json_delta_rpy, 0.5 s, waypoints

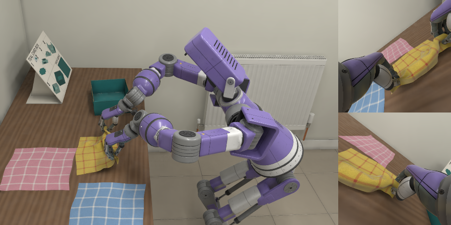R 648 -116 56, 13 0 -99, 99 0 13, 0, tips 18 49 119, 21 63 125, 4 58 125, -12 56 122. L 619 78 73, 13 0 -99, -99 0 -13, 0, tips 16 -34 124, 21 -48 125, 5 -46 125, -13 -47 122. Base. Camera 551 1277 1051, -11 -84 -54, -99 10 6

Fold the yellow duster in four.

{"right": {"position": {"x": -39.1, "y": 0.0, "z": -26.5}, "rotation": {"roll": 0.2, "pitch": 5.3, "yaw": 0.0}, "thumb": {"thumb_x": -0.1, "thumb_y": 15.9, "thumb_z": -8.1}, "index": {"index_x": -0.9, "index_y": -17.9, "index_z": -6.7}, "middle": {"middle_x": 0.6, "middle_y": -8.4, "middle_z": -3.9}}, "left": {"position": {"x": -47.0, "y": 0.8, "z": -40.0}, "rotation": {"roll": 0.2, "pitch": 5.2, "yaw": 0.0}, "thumb": {"thumb_x": 2.9, "thumb_y": -32.7, "thumb_z": -15.0}, "index": {"index_x": -2.2, "index_y": 18.9, "index_z": -9.2}, "middle": {"middle_x": 0.1, "middle_y": 9.0, "middle_z": -5.3}, "ring": {"ring_x": 0.0, "ring_y": -0.8, "ring_z": -0.1}}, "base": {"forward": 0.0, "left": -0.1, "turn_left": 0.0}}
